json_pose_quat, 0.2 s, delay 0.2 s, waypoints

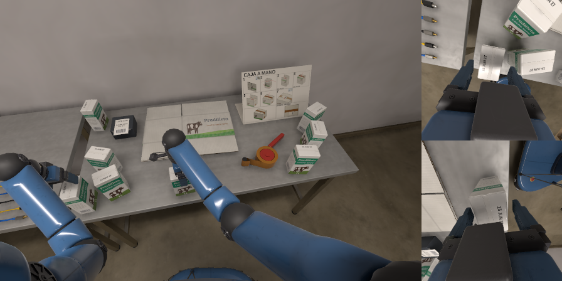R 511 122 150, 0 0 -100, -97 -26 0, 90. L 437 550 212, 27 7 -96, 24 -97 0, 78. Base. Head 0 52. Camera 106 0 881, 62 0 -78, 0 -100 0
{"right": {"position": [0.511, 0.122, 0.150], "rotation": [0.000, 0.794, -0.608, 0.001], "gripper": 0.090}, "left": {"position": [0.437, 0.550, 0.212], "rotation": [0.017, -0.982, -0.120, -0.141], "gripper": 0.078}, "base": [0.000, 0.000, 0.000], "head": [0.001, 0.900]}

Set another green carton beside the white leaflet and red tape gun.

{"right": {"rotation": [-0.007, 0.795, -0.607, 0.002], "gripper": 0.050}, "left": {"rotation": [0.021, -0.983, -0.117, -0.141]}, "base": [0.000, -0.001, -0.001]}
